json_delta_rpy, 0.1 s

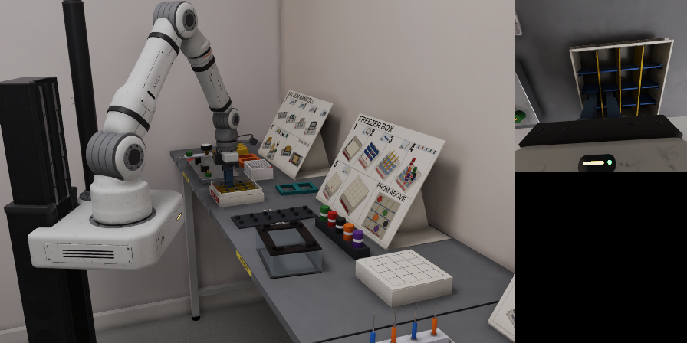R 256 426 884, -1 -1 -100, 41 -91 0, 17. Base. Camera 554 -1178 1410, -12 95 -28, 99 12 -3

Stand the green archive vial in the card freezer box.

{"arm": {"position": {"x": 0.2, "y": -0.7, "z": 15.4}}}
